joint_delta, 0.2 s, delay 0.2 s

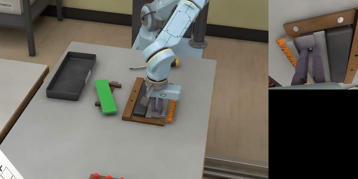R joints -36 51 -50 76 15 84 138, 655 101 31, 0 0 -100, 2 -100 0, 9. Torso joints 412. Camera 1795 258 903, -80 -16 -57, -21 98 3

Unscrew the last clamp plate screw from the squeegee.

R572458654488395450068499
